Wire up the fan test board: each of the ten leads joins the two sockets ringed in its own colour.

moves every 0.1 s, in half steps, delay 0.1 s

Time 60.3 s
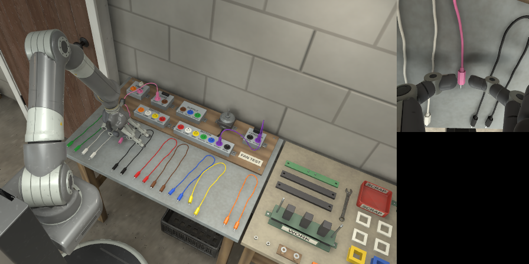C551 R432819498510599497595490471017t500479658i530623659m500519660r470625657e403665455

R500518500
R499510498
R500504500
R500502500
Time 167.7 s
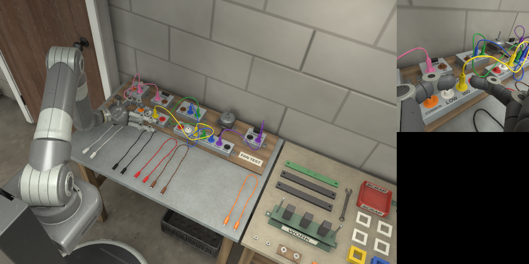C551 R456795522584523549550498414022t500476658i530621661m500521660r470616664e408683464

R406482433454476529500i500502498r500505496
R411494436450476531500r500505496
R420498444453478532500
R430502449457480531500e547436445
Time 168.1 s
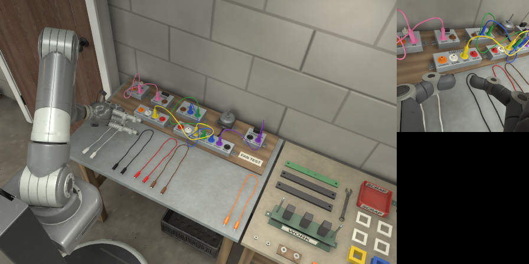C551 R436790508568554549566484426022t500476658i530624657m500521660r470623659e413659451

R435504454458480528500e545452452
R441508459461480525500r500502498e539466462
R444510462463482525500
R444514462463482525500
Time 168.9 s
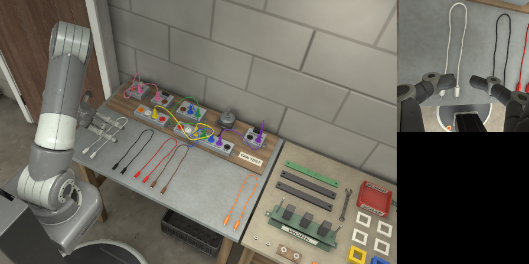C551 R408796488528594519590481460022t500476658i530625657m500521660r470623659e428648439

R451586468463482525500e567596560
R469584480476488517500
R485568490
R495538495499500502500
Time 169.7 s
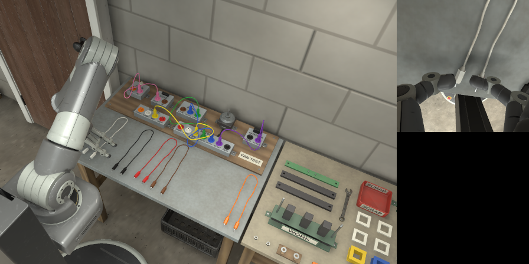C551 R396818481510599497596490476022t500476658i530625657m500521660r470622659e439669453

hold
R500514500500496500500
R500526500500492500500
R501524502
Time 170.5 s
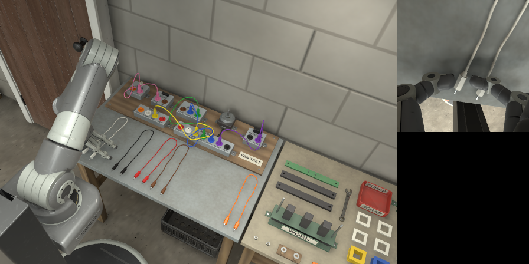C551 R396823481510599498597490479022t500476658i530625657m500521660r470622659e438673455

hold
hold
Rt500505500m500495500r500502498
hold
Rt500505500m500494500
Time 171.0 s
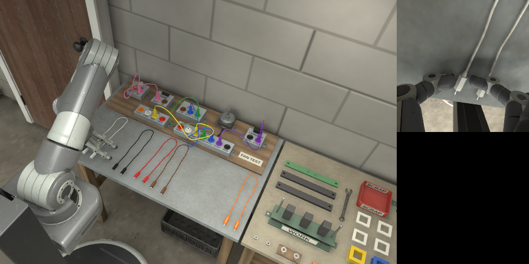C551 R396823481510599498597490479018t500478658i530625657m500519661r470622659e438673455

Rt500504500m500494500
Rt500503500m500494500
Rt500500499m500494500
Rt500501498i500498502m500495497r500502498
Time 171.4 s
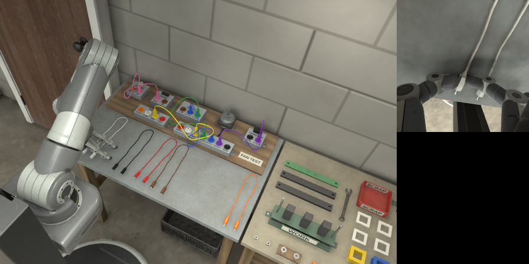C551 R396823481510599498597490479009t500481658i530625657m500514661r470621660e438673455

Rt500505496i500494505m500491493r500499501
Rt500508495i500493506m500488491r500495504
Ri500492506m500490494r500492506
Rt500509496i500492506m500488494r500492506
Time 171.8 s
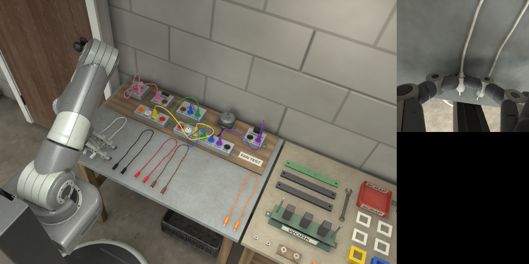C551 R396823481510599498597490479006t500482657i530619661m500511659r470618663e438673455

Ri500492506r500492506
Ri500492505r500492505
Ri500492505m500487493r500494504
Ri500492505r500497502
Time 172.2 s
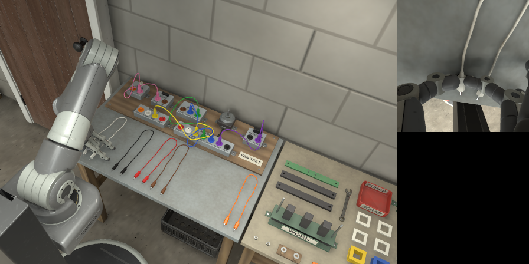C551 R396823481510599498597490479005t500483657i530609668m500511660r470607670e438673455

R500496500i500492505r500496502
R500490500i500492505r500497501
R502484499i500492504r500498501
R502482499r500496502
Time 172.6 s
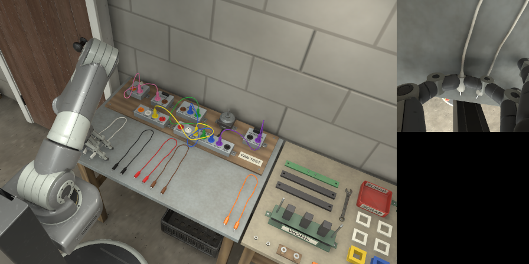C551 R396822481510599498597490479005t500483657i530600674m500511660r470603673e438672455

R503468503502500499500
R508444506505502496500
R519422515514508490500i500498501r500497501
R537410529528516482500e458412445
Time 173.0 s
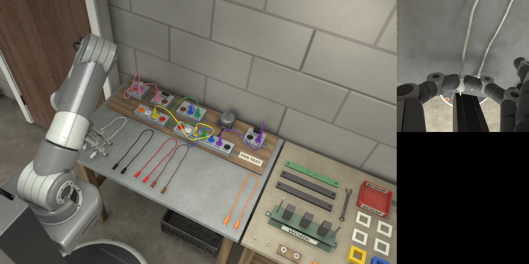C551 R398812482512599501597488477005t500483657i530596676m500511660r470600674e438665451

R548416538537520475500m500487492r500497501e443418445
R551436542537520475500r500496501e442444462
R554456545537520475500e447468482
R554470545535518476500e454488498
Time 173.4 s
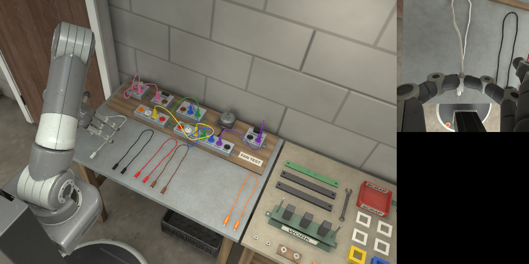C551 R409796491530592523589481459005t500483657i530594677m500511660r470595676e428649440

R554480545535518476500e460504511
R554486545537520475500e461518523
R555492549539520475500
R558496552540520474500
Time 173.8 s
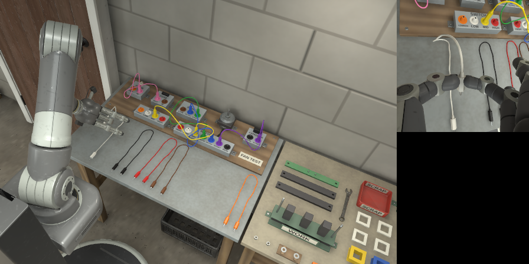C551 R421791501550577540578479441005t500483657i530594677m500511660r470594676e419649441

R566500556542522472500
R574502564545524469500
R582508570549526467500e455600569
R590516575549524467500e461618569
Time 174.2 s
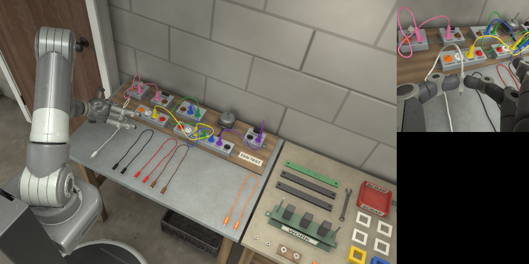C551 R437790515572549550563486423005t500483657i530594677m500511660r470594676e410660452

R590526575541522470500e474624561
R586534569533516476500
R569542553520510484500
R546546531510504493500
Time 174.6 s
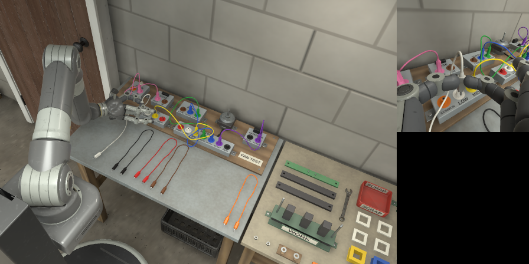C551 R456795530586520548549499413005t500483657i530594677m500511660r470594676e405685465

R523536514
R509518504
hold
hold
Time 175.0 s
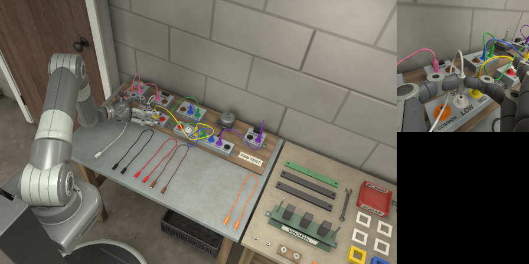C551 R461800533586517547548500412005t500483657i530594677m500511660r470594676e406695468

hold
R502506499
R504508501
R504508501
R502508499
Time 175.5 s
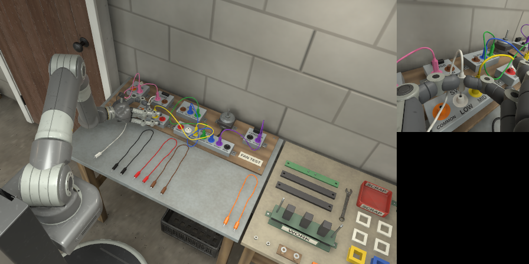C551 R461801533586517547548500412005t500483657i530594677m500511660r470594676e407696468

R500508500
R500508500
R500506500
R499506498
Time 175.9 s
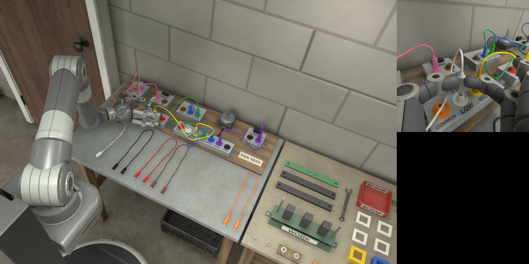C551 R461803533586517547548500412005t500483657i530594677m500511660r470594676e407698468

R495506495
R488506493
R490504493
hold
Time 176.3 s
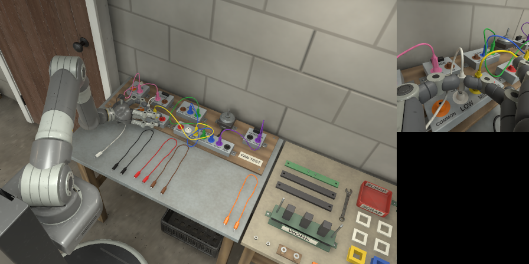C551 R460803533586517547548500412005t500483657i530594677m500511660r470594676e406698468

hold
R498504499t500511494i500502499m500484489r500502500
R495504497t500516490i500503498m500475482r500503499
R495506497498500501500t500518488i500502499m500472479r500502500
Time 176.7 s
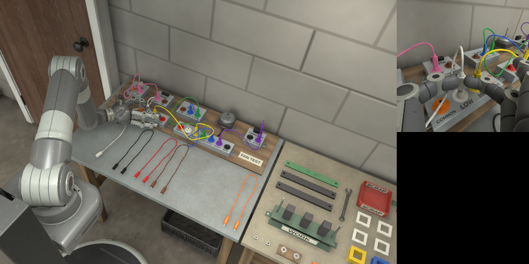C551 R460804533586517547548501412005t500483658i530594677m500511660r470595676e405698468

R495510497t500520488i500500499m500470478r500499500
R495512497i500499501
R495512497
R495514497
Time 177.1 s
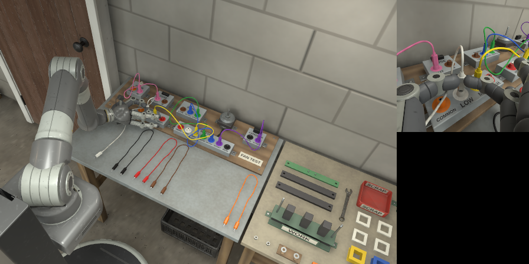C551 R460805533587517547548500412005t500483658i530596675m500511661r470595676e405699468

R497516497
R497518497
R497518497
R495516497
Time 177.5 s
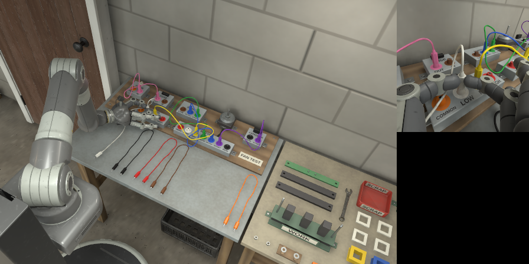C551 R460806533587517547548500412004t500484658i530596676m500511661r470595676e405701469

R497520497
hold
hold
R497514497
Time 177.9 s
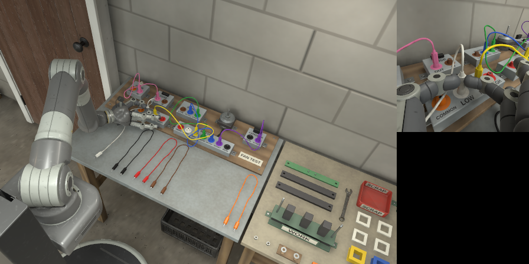C551 R460806533587516547548500412004t500484658i530595676m500511661r470595676e405702469

R497510497
hold
hold
R498504499t500510494m500483490
R498500499t500500501m500499500e508496500
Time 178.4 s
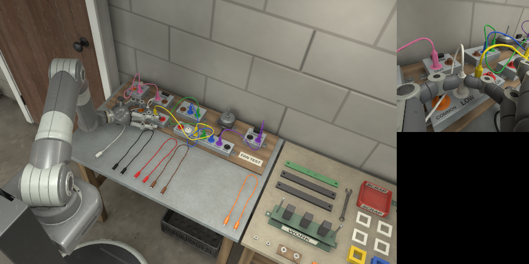C551 R460806533587517547548500412004t500484658i530595676m500511661r470595676e405701469

R500500500t500498500m500501500
R500500500t500497500m500503500
Rt500496500m500504500
R500500500t500494499i500508496m500508499r500509496
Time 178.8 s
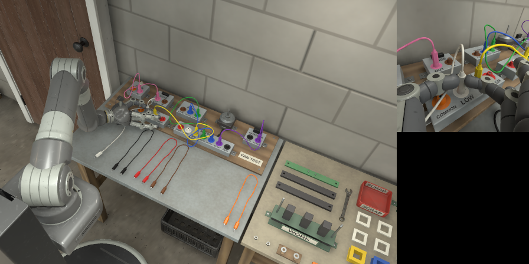C551 R460806532586517547548500412007t500482659i530595676m500513661r470595676e406700469

R493494496t500497499i500517491m500506499r500516491
R483482490t500499499i500518489m500503499r500517491
R468462482i500514490r500516490
R453444472498502501500t500501500i500507494r500513491
